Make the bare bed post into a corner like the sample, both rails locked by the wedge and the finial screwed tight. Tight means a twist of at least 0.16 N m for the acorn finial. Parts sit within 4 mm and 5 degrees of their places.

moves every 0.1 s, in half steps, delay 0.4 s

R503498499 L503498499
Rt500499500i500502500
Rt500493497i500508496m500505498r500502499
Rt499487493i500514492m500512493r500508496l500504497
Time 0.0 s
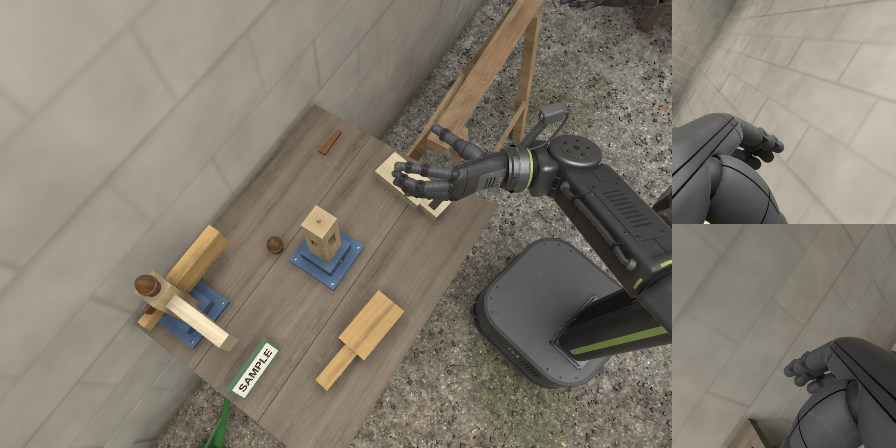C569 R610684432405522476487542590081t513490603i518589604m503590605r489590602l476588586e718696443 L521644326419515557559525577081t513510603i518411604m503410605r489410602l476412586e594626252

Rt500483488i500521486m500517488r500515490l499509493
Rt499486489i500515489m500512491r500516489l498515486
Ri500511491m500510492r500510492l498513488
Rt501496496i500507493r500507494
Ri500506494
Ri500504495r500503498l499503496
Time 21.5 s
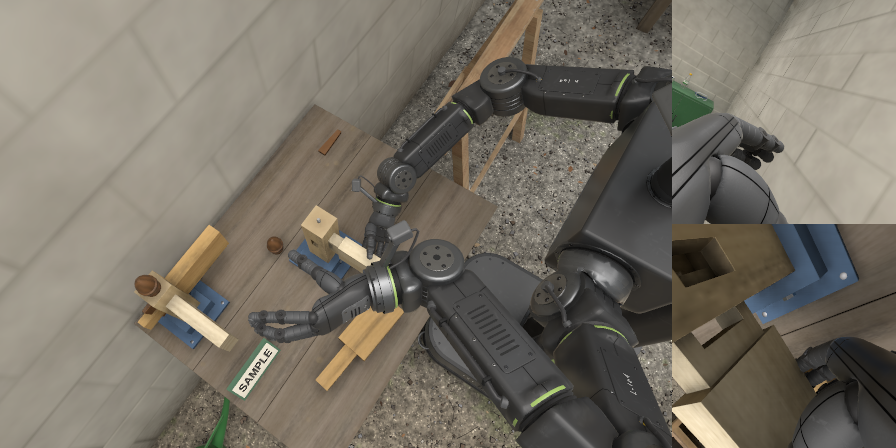C569 R501752319469500405492600502079t503491603i517583604m500582610r483580603l474596580e578709399 L473644278409515538540525588081t513510603i518411604m503410605r489410602l476412586e562626222

R492498510
R490498509
R490498509
R490498509
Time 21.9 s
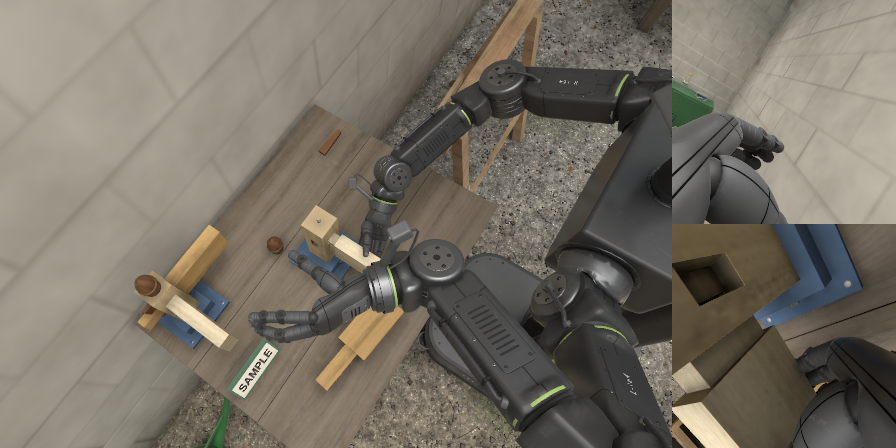C569 R499752320469500405492600502079t503491602i517583604m500582610r483580603l474596580e578709398 L473644278409515538540525588081t513510603i518411604m503410605r489410602l476412586e562626222

R490498509
R490498509
R490500509
R492500510
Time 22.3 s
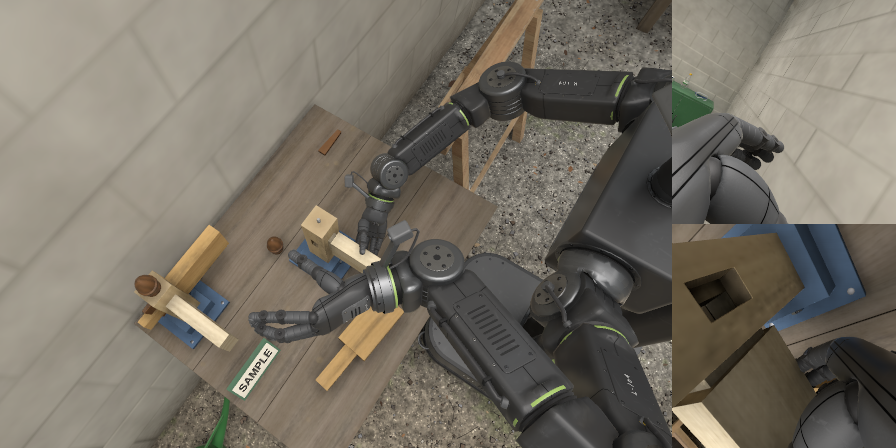C569 R497752321469500405492600502078t503491603i517583604m500582610r483580603l474596580e578710396 L473644278409515538540525588081t513510603i518411604m503410605r489410602l476412586e562626222

hold
R504498501
hold
hold
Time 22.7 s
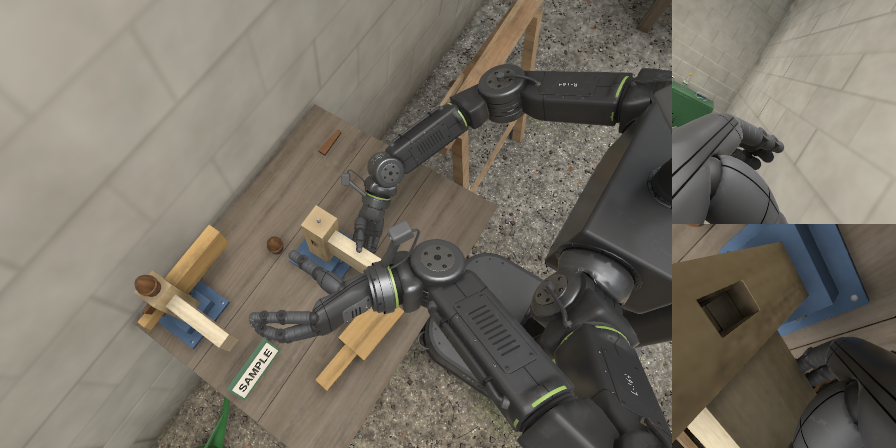C569 R495752322469499405492600502078t502491602i517583604m499582610r483580603l474596580e577710395 L473644278409515538540525588081t513510603i518411604m503410605r489410602l476412586e562626222

hold
hold
hold
R501500503
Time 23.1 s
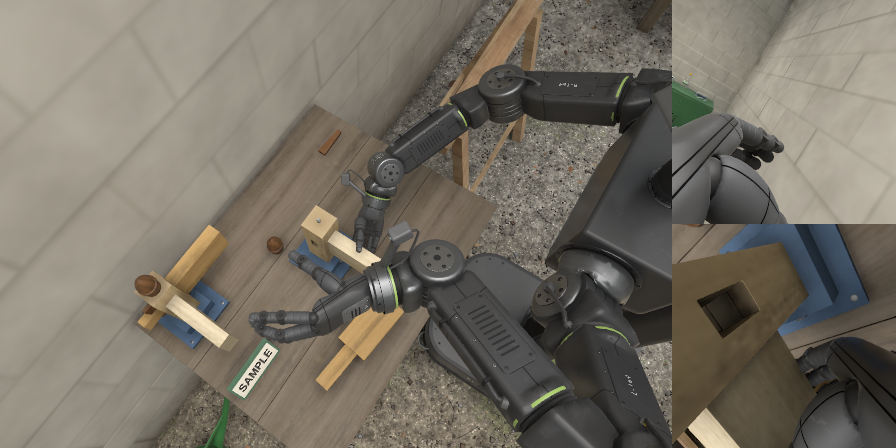C569 R496752322469500405492600502078t502491602i517583604m499582610r483580603l474596580e577710396 L473644278409515538541525588081t513510603i518411604m503410605r489410602l476412586e561625223

R499500504
R496500505
R495500507
hold
hold
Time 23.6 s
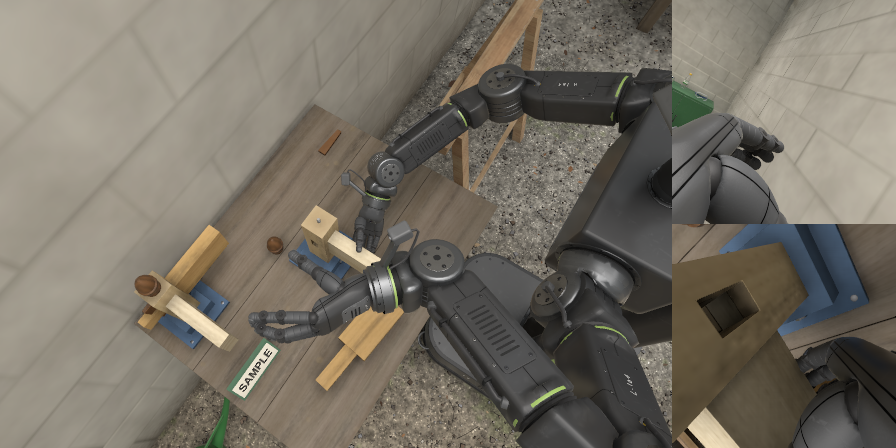C569 R496752322469499405492600502078t503491602i517583604m499582610r483580603l474596580e577710396 L473644278409515538540525588081t513510603i518411604m503410605r489410602l476412586e562626223

hold
Lt500501500i500499500
Lt500506498i500493497m500496498r500498499
Lt499513493i500486492m500490494r500492496l500496497
Lt500517489i500482488m500484490r500489493l499492495
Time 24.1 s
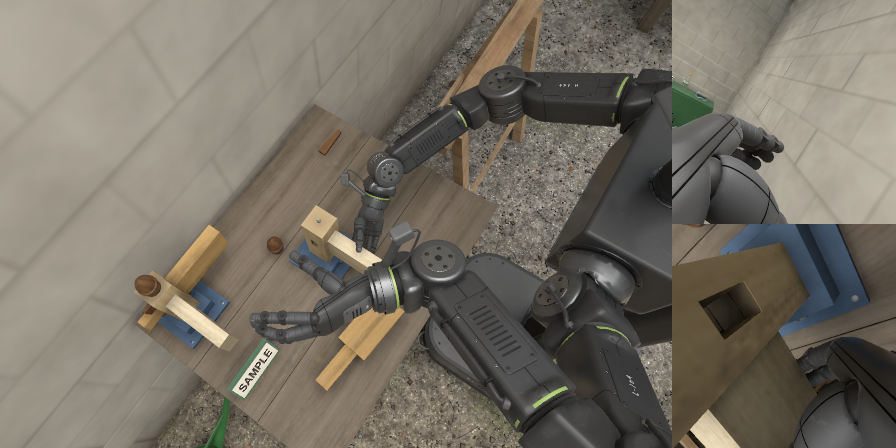C569 R495752322469499405493600502078t502491602i516583604m499582610r482580603l474596580e577710395 L473644278409515538540525588081t513511603i518411604m503410605r489410602l476412586e561625223

Lt499514489i500485488m500484489r500483488l498486488
Lt499509492m500489492l498485486
Li500496495m500494495r500491493
Lt499502498i500498497l499495494
hold
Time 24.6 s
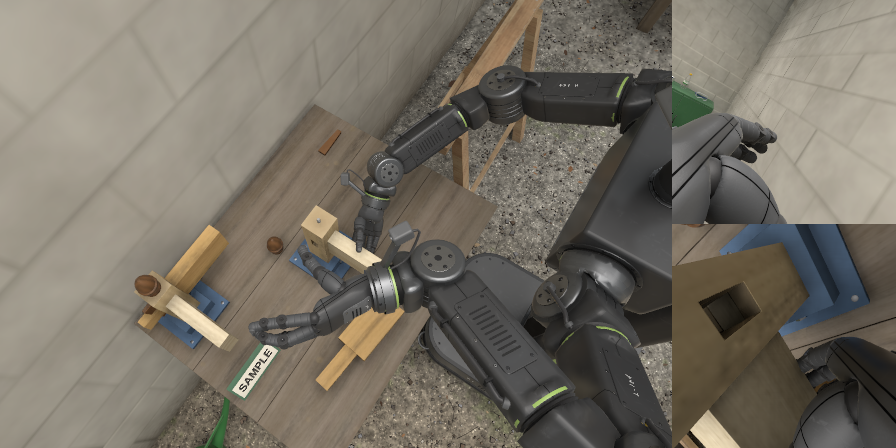C569 R495752322469500405493600502078t502491602i516583604m499582610r482580603l474596580e577710395 L473644278409515538540525588081t512527593i518394595m503395596r489398595l476406581e561626223

Rt501516503i501493501m501496500r501493500l501500500
R500500506t501500500i500500501m500499500r500500501l501500500 Lt501500500
Rt500499500i500501500m500501500r500501500l500501499
Rt501499499i500502500m500502499r500502500l501502498 Lt502500499
